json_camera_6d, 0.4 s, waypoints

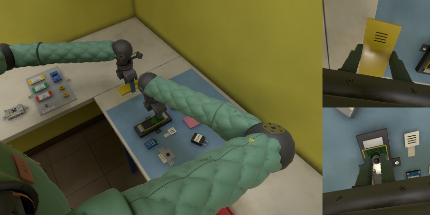R -12 31 1114, 17 58 79, 54 62 -57, 16. L -149 -101 1183, 6 65 76, 54 62 -57, 52. Camera 922, -6 -65 -76
{"right": {"position": [-0.012, 0.031, 1.114], "rotation": [0.823, -0.527, 0.213, 0.542, 0.617, -0.571], "gripper": 0.016}, "left": {"position": [-0.149, -0.101, 1.183], "rotation": [0.839, -0.447, 0.310, 0.540, 0.617, -0.572], "gripper": 0.052}}

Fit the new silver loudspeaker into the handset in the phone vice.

{"right": {"position": [-0.011, 0.037, 1.122], "rotation": [0.823, -0.526, 0.213, 0.541, 0.616, -0.572], "gripper": 0.013}, "left": {"position": [-0.149, -0.102, 1.184], "rotation": [0.840, -0.446, 0.310, 0.539, 0.617, -0.573], "gripper": 0.042}}
